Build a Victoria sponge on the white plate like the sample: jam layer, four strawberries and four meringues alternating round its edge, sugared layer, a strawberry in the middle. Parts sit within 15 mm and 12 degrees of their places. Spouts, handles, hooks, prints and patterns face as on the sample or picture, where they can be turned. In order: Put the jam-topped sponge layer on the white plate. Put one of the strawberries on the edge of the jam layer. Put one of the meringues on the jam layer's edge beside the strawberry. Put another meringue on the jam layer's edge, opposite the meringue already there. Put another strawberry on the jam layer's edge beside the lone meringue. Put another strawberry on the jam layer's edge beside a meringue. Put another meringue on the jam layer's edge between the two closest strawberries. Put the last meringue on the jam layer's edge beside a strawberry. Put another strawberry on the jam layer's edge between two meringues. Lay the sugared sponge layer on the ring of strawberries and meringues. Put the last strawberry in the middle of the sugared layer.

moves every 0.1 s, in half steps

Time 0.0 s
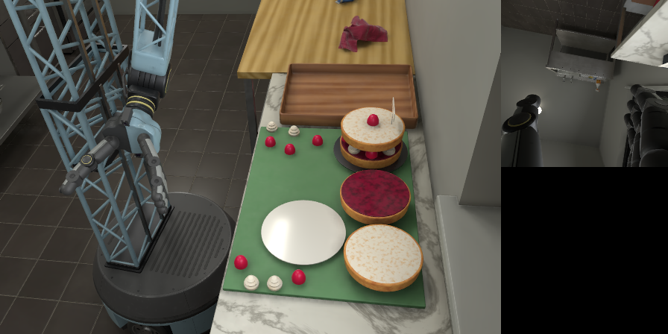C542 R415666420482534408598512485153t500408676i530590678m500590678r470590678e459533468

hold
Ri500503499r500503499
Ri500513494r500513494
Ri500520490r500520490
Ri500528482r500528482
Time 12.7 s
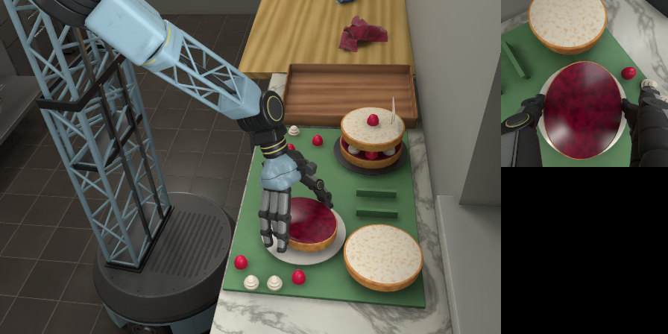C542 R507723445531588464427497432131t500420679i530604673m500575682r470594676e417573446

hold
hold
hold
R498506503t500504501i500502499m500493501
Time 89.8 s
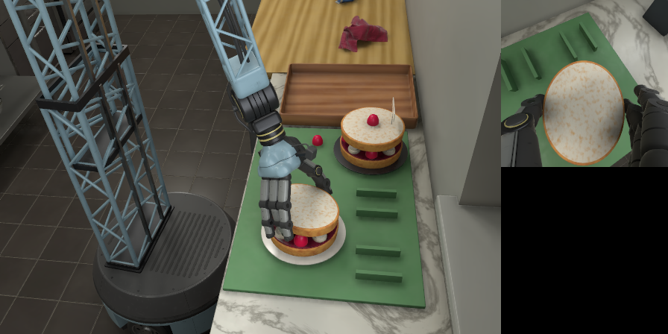C542 R507713446534588466433497426134t500419678i530595676m500577681r470595676e455541463

Rt500498502i500502499m500504501r500502499
Rt500493500i500515492m500511499r500516492
Rt500489497i500517491m500513497r500520488
Rt500489496i500516490m500510497r500520487
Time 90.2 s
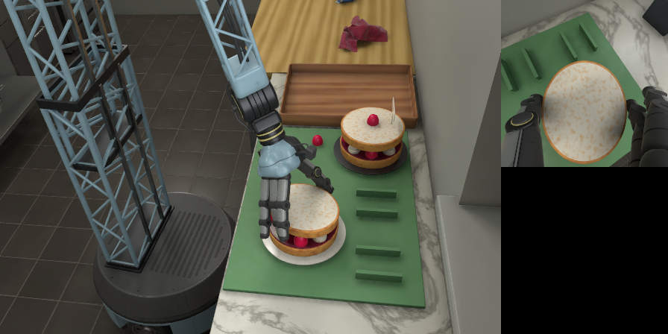C542 R507713446534588466433497426153t500411678i530609669m500588679r470611668e455541463

Rt500490496i500514490m500504498r500512491
Rt500489494i500507495m500509495r500505496
Rt500485491i500511491m500513494r500505496
Rt500487492i500508493m500513494r500504496
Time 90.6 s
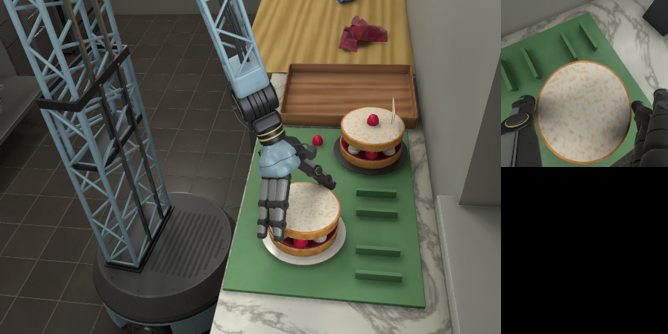C542 R507713446534588466433497426153t500397671i530621660m500600674r470615665e455541464

Rt500487491m500512493r500505496
Rm500512492
Rm500512492
Rt500499499i500501499m500512492r500504496
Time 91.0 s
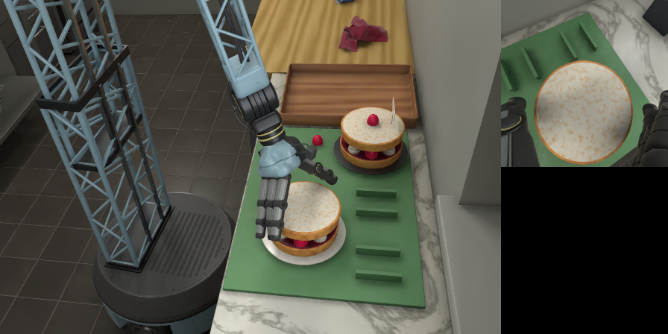C542 R507713446534588466433497426153t500388664i530626656m500614665r470620662e455541464

Rt500501500m500509493r500504496
Rm500506495r500504496
Rr500505496
hold
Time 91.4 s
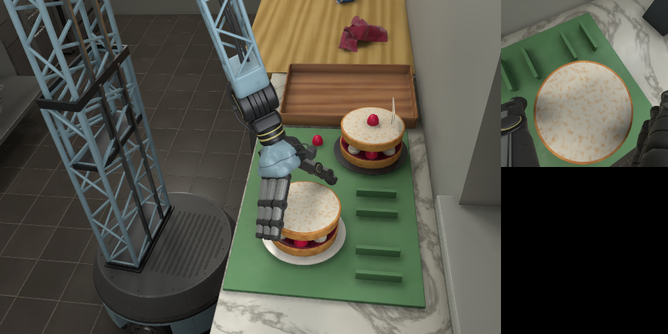C542 R507713446534588466433497426153t500390665i530626655m500621660r470620661e455541464

hold
R500490500r500504496
R500480500r500504496
R500468500r500504496
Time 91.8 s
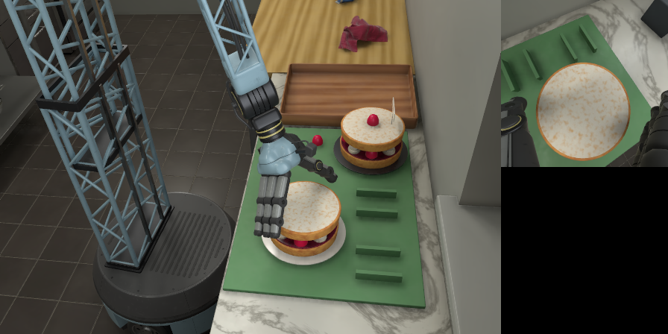C542 R507711446534588466433497426153t500390665i530626655m500622659r470622660e455539464

R500462500
R499460502
R500464500
R500480500
